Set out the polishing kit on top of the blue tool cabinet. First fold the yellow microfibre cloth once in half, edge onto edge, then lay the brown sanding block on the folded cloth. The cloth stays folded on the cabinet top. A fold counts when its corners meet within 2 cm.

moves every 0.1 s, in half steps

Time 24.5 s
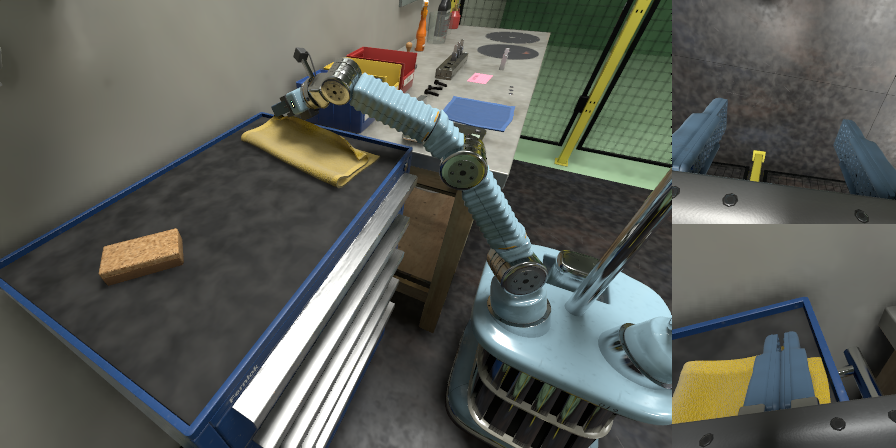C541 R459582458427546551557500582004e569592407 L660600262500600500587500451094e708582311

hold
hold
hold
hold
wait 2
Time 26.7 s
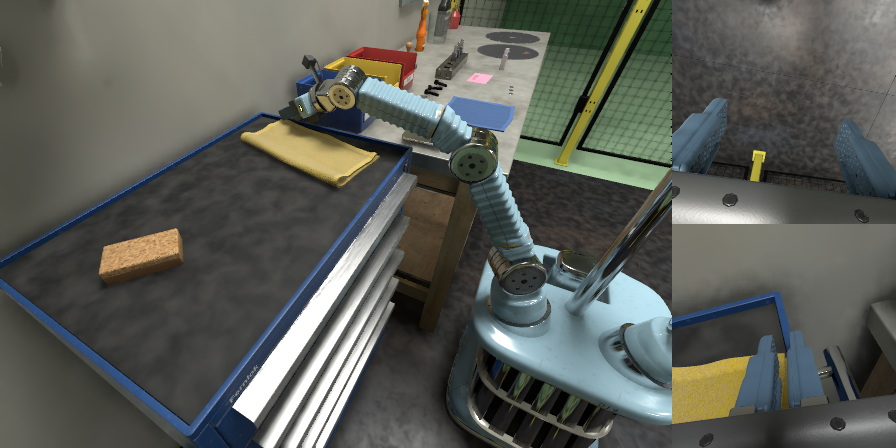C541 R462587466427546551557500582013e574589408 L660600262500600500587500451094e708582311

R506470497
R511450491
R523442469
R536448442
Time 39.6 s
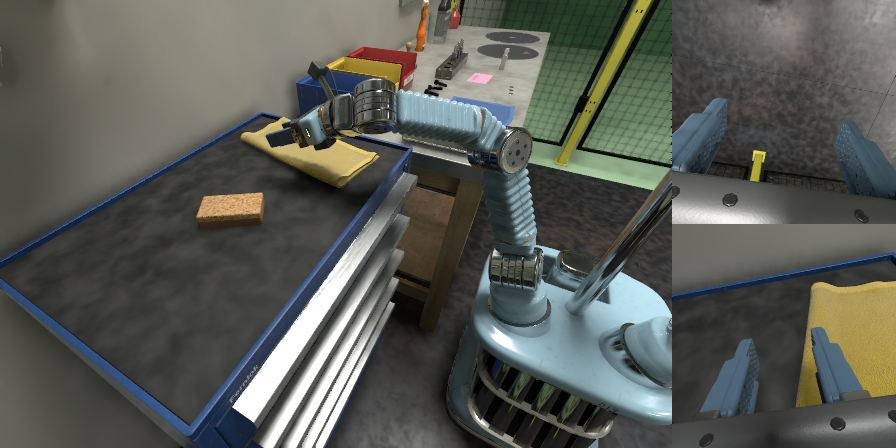C541 R468575407419541543547501588047e585583405 L660600262500600500587500451094e708582311

hold
hold
R497488476498492496540
R492482449497484490540
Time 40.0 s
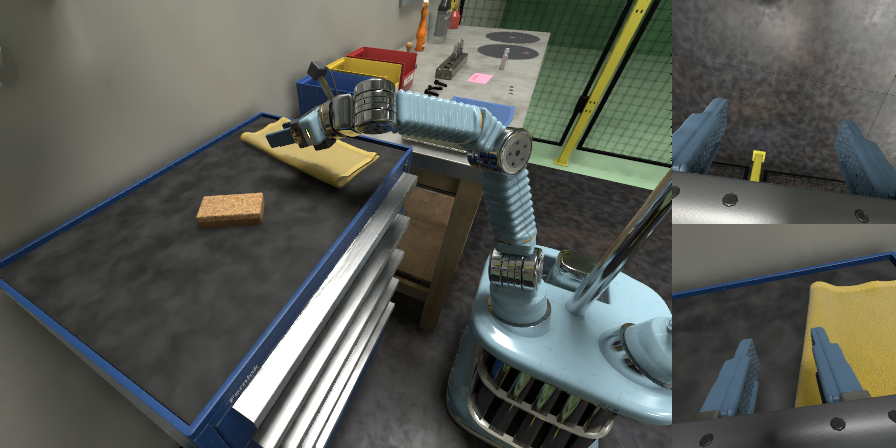C541 R467575407419542542546501589049e584583404 L660600262500600500587500451094e708582311

R487480419494476485540
R486484407494472483530
R484492393494466485500
R483500387497462490500
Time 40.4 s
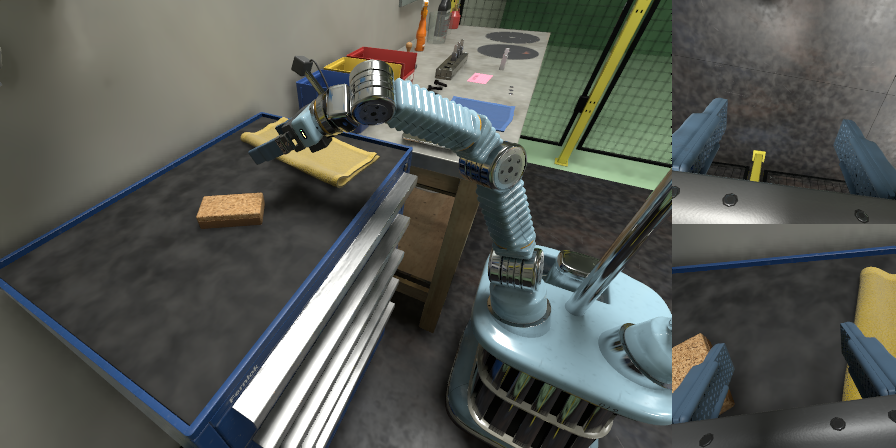C541 R464572390418551526530500595094e577585393 L660600262500600500587500451094e708582312

R483506387499462494500
R484506395500464500500
R488506409498470502500
R492504428498476504500
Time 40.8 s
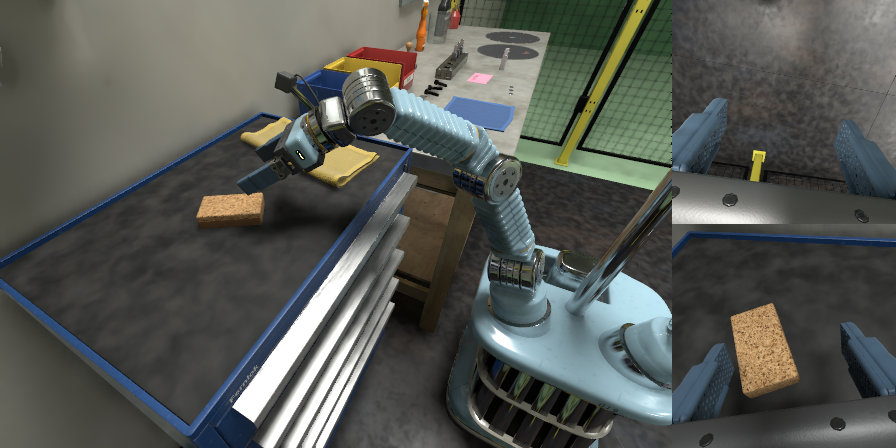C541 R461574369415553506507500600094e573587387 L660600262500600500587500451094e708582312

R497500458500486502500
R500498482
hold
hold
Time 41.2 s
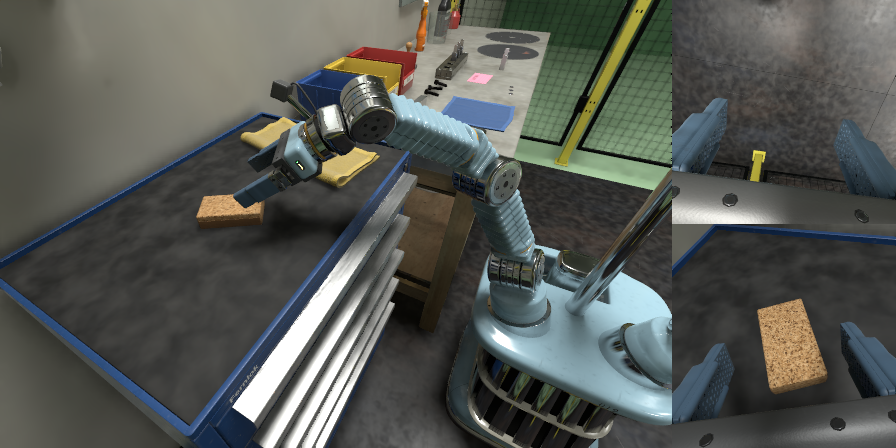C541 R460575364415552501501500600094e573588386 L660600262500600500587500451094e708582312

R488508503498500500500
R474522505
R460536504
R458542505
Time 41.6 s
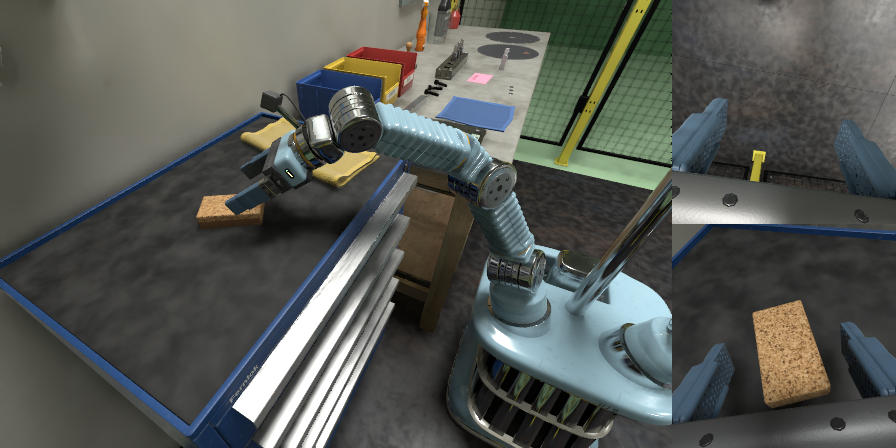C541 R455580364415553501501500600094e571589385 L660600262500600500587500451094e708582312

R464540502500498500500
R470536501
R476532501
R480528500
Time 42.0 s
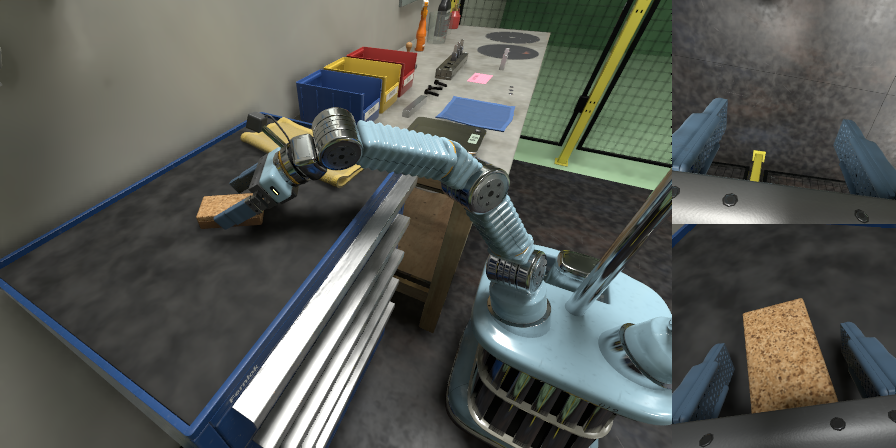C541 R448588364415553500500500600094e568591385 L660600262500600500587500451094e708582312

R490516501
hold
hold
R502494502500500500460
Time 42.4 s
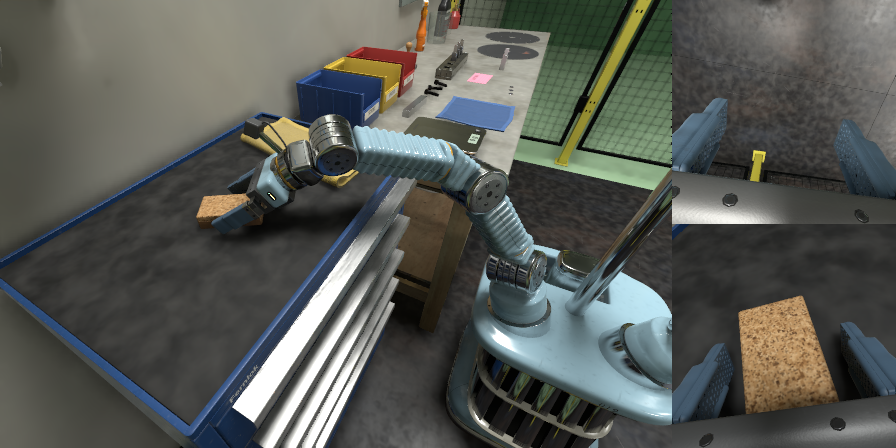C541 R447590364415553500500500600093e567591385 L660600262500600500587500451094e708582312

R502494502500500500460
R502496502500500500462
hold
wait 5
R502496500
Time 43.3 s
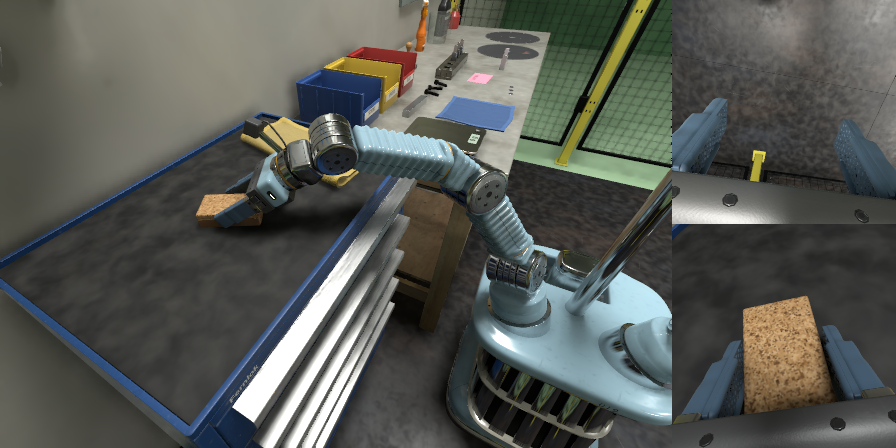C541 R447589364415553500500500600065e567591385 L660600262500600500587500451094e708582312

hold
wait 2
R511476507500502502500
R518456516500504504500
R527436539501512508500
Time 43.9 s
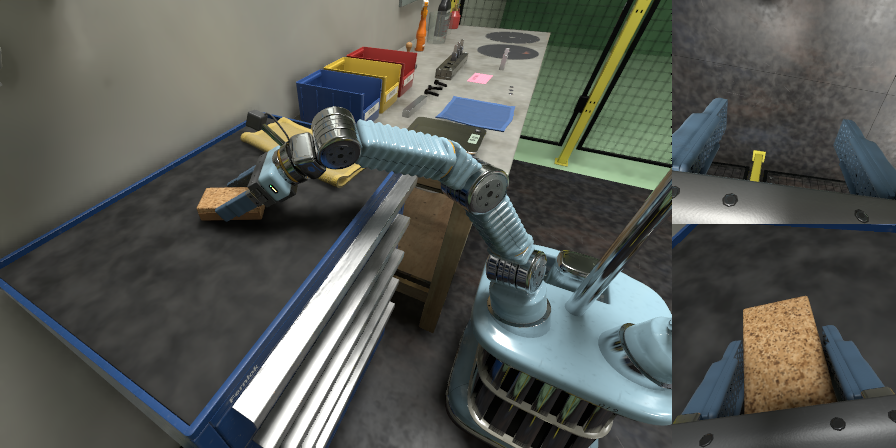C541 R449585366414552502502500600065e568591385 L660600262500600500587500451094e708582312

R533432559501520508500
R540442584500528504500
R548454601500534500500
R553474615499536494500
